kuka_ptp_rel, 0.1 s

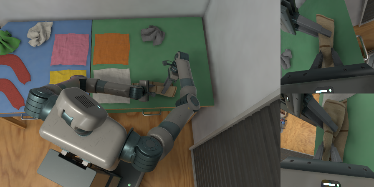R joints 52 16 -63 49 78 -108 -76, 551 -165 851, -62 11 -77, 76 32 -57, 26. L joints 32 10 -75 102 5 -80 6, 530 -97 850, 53 -22 -82, -83 -36 -44, 34. Torso joints 877. Base. Camera -28 -256 2357, 31 14 -94, 43 -91 1

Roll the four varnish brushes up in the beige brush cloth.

R: PTP_REL {A1 -0.01, A2 0.07, A3 -0.06, A4 0.31, A5 -0.10, A6 0.01, A7 0.10}
R: GRIP(36.0)
L: GRIP(30.2)
